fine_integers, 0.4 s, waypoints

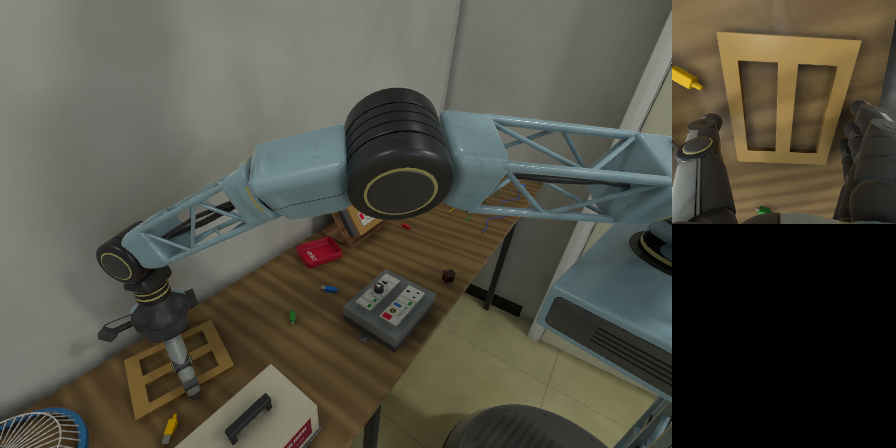R 649 686 829, 0 -1 -100, 100 -3 0, 152, tips 0 -96 173, 30 95 176, 0 95 175, -30 95 176. Camera 87 687 1431, 67 -52 -53, -62 -79 -2
64901,68587,82909,22584,21810,-82,15230,0,-9648,17341,3034,9479,17560,0,9480,17532,-3034,9495,17557

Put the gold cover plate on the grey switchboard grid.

64901,68586,81709,22692,21711,-58,15230,0,-9620,17351,3034,9562,17512,0,9530,17517,-3034,9506,17545
